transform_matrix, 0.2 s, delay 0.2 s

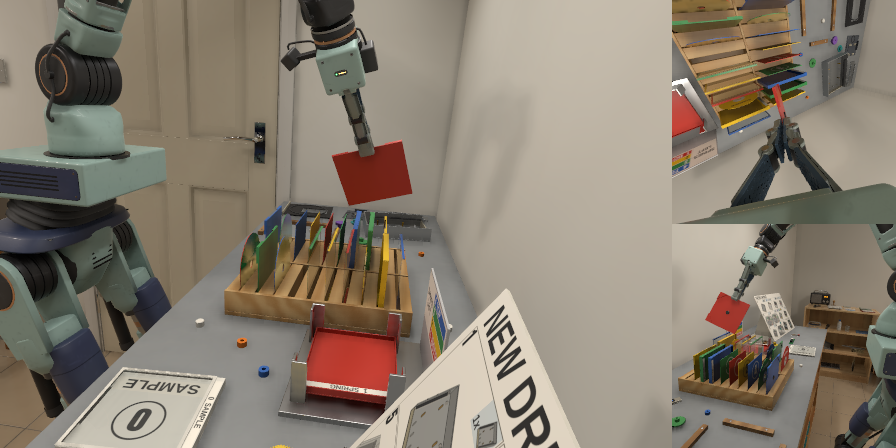R 584 -26 1107, 27 46 -84, -12 89 45, 1. Base. Camera 628 -742 1178, -11 95 -29, 99 14 7
matrix: -0.954 -0.119 0.275 0.584 0.022 0.887 0.462 -0.026 -0.299 0.446 -0.843 1.107; gripper: 0.001
base: 0.000 0.000 0.000

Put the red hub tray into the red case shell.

matrix: -0.763 0.311 0.567 0.561 0.617 0.612 0.495 -0.100 -0.192 0.727 -0.659 1.091; gripper: 0.000
